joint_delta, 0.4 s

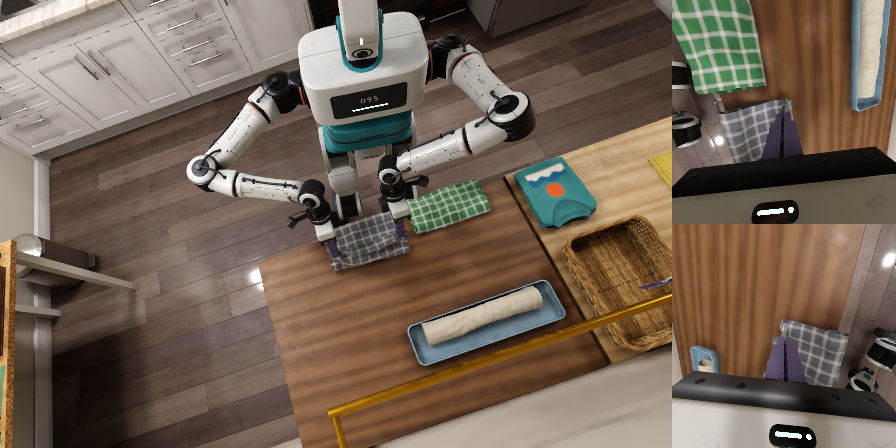R joints 86 52 -94 124 63 -77 -22, 463 -180 890, 38 5 -92, -91 -13 -38, 2. L joints 111 12 -117 114 78 -69 22, 436 33 893, 37 5 -93, 92 13 38, 2. Torso joints 346. Base. Camera 785 -66 1976, -36 -8 -93, 14 98 -14

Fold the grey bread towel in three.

R465545477588413508559498 L494454480567436482630499 B500500500
